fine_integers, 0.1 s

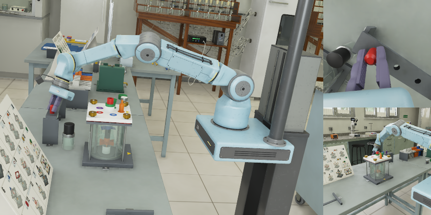R 806 -23 921, 31 29 -91, 69 -72 0, 16. Base. Camera 664 1474 1421, -19 -94 -29, -98 16 12
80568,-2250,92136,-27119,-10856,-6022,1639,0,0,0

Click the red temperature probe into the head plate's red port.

80572,-2253,93365,-27115,-10852,-6030,943,1,17,0
